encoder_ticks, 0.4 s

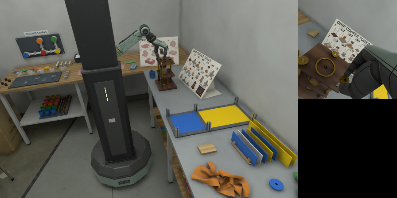R joints 92 -2 123 2 -84 -2, 87 -458 296, 0 0 -100, 1 -100 0, 10, tips 20 35 149, 21 75 150, 9 54 75, -13 52 67. Torso joints 837. Base. Camera -1389 -131 885, 83 -11 -54, -18 -98 -7
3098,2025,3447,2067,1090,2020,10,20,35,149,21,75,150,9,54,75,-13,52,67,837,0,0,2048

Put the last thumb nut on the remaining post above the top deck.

3099,2013,3426,2068,1123,2018,0,22,48,146,23,63,147,9,53,76,-13,52,67,837,0,0,2048
